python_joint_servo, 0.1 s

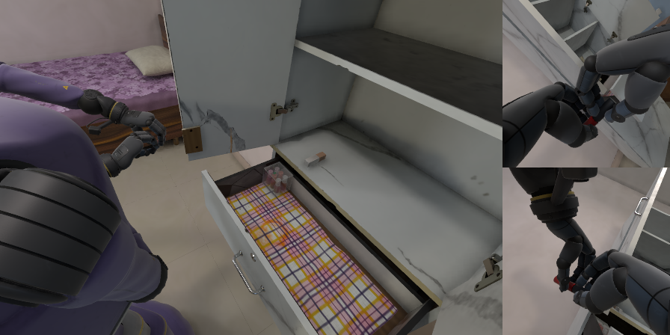R joints 16 -1 -56 104 -82 -88 77, 460 -67 186, 75 -33 -57, 45 -37 81, 8, tips 19 26 106, 26 49 106, 7 49 107. L joints 90 20 -111 87 -26 11 109, 495 -65 181, 8 -45 -89, -18 87 -46, 10, tips 16 -25 106, 26 -51 107, 7 -51 107. Torso joints 394. Camera -24 -461 639, 72 13 -68, 23 -97 5
right.servo_j([0.273, -0.018, -0.984, 1.807, -1.429, -1.536, 1.344])
right.gripper.move(0.008)
right.move_thumb(0.019, 0.026, 0.106)
right.move_index(0.026, 0.049, 0.106)
right.move_middle(0.007, 0.049, 0.107)
left.servo_j([1.579, 0.354, -1.929, 1.514, -0.447, 0.193, 1.908])
left.gripper.move(0.010)
left.move_thumb(0.016, -0.025, 0.106)
left.move_index(0.026, -0.051, 0.107)
left.move_middle(0.007, -0.051, 0.107)
torso.move(0.394)

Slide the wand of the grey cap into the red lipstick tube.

right.servo_j([0.302, -0.016, -0.973, 1.865, -1.290, -1.608, 1.438])
right.gripper.move(0.000)
right.move_thumb(0.018, 0.034, 0.104)
right.move_index(0.026, 0.046, 0.105)
right.move_middle(0.007, 0.046, 0.105)
left.servo_j([1.486, 0.394, -1.834, 1.524, -0.462, 0.202, 1.842])
left.gripper.move(0.000)
left.move_thumb(0.020, -0.041, 0.101)
left.move_index(0.026, -0.038, 0.101)
left.move_middle(0.007, -0.046, 0.106)
